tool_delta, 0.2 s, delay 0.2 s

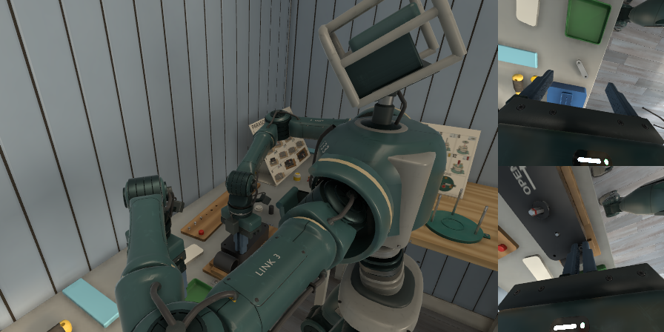R -18 565 645, 0 100 -1, 75 -1 -66, 8. L -173 466 426, 1 100 0, 85 0 -53, 99. Base. Camera 1494, 0 43 90, 100 -1 0

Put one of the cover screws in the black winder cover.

R500500504500501536492
